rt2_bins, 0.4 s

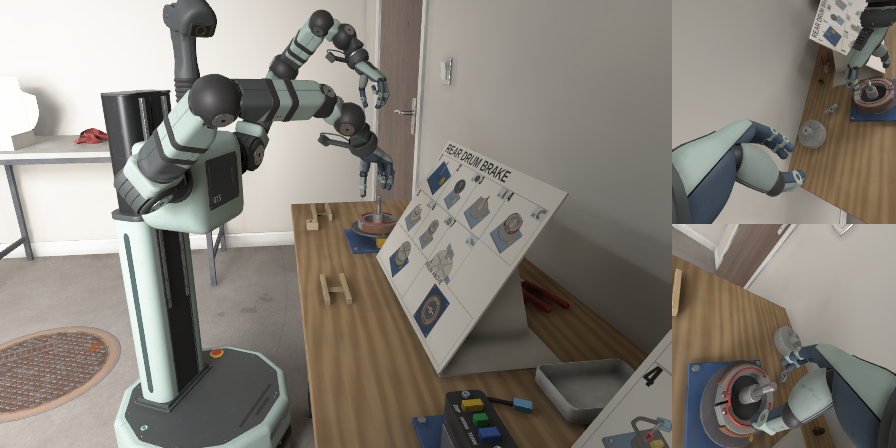R 516 47 135, 3 3 -100, 46 89 4, 70, tips 12 -2 104, 20 80 105, 6 81 105, -9 34 56. L 440 298 311, -1 1 -100, -99 17 1, 25, tips 12 -20 104, 19 -58 106, 5 -58 105, -8 -34 55. Base. Camera 764 -993 421, -30 89 -33, 95 32 0

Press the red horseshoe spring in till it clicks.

0 136 131 116 123 132 146 35 128 128 128 128 128 128 128 128 128 128 128 128 128 128 128 128 128 128 174 128 128 128 128 128 128 128 128 128 128 128 128 128 128 128
